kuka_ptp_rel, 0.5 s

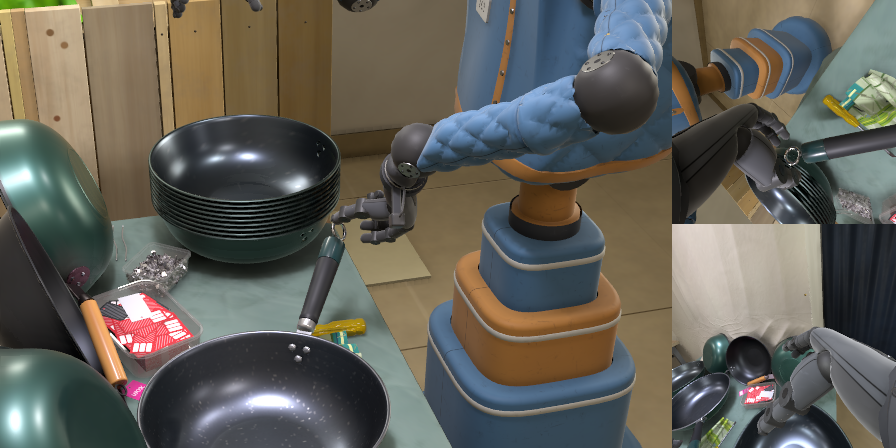R joints 40 31 -17 112 59 -68 49, 550 -127 419, 6 76 -64, 99 4 15, 96, tips 17 -13 122, 29 106 123, 6 107 125, -18 107 121. L joints 90 63 -121 116 -76 30 24, 415 198 177, 63 -57 -54, 75 26 61, 48, tips 17 -14 124, 26 -79 125, 6 -79 124, -13 -40 67. Torso joints 412. Camera 828 1543 1008, -24 -83 -51, -96 27 1

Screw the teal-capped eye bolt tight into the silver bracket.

L: PTP_REL {A1 -12.53, A2 2.79, A3 12.45, A4 -6.65, A5 30.15, A6 3.86, A7 -19.03}
